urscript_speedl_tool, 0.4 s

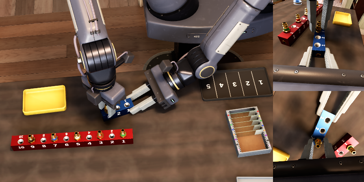R -113 1026 665, 0 100 1, 75 0 -66, 25. L -47 1056 694, -86 41 -31, -35 0 94, 30. Camera 1074, -3 82 57, 100 3 0

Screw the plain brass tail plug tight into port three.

speedl(in_tool([0.001, 0.000, -0.001, 0.00, 0.00, -0.01]), a=5) # right
rq_move(255) # right
speedl(in_tool([0.000, 0.000, 0.000, 0.00, 0.00, 0.00]), a=5) # left
rq_move(254) # left
